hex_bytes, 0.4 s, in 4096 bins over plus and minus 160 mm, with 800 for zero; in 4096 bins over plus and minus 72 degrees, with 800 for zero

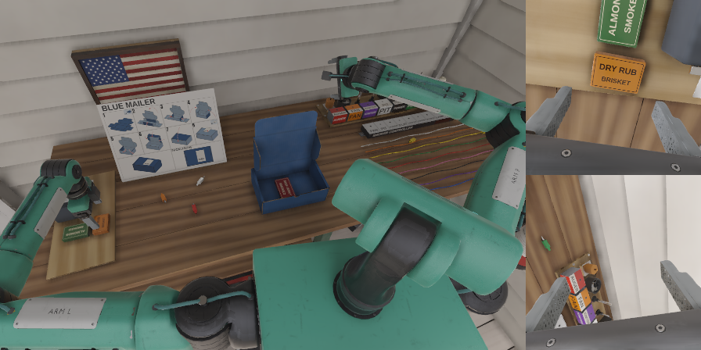R 248 526 856, -20 56 81, -17 -83 53, 100. L -531 801 490, 0 100 1, -28 -1 96, 89. Base. Camera 893, 1 77 64, 100 -2 0

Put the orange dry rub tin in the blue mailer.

8008008008008008001728568138F0800800800387800800800
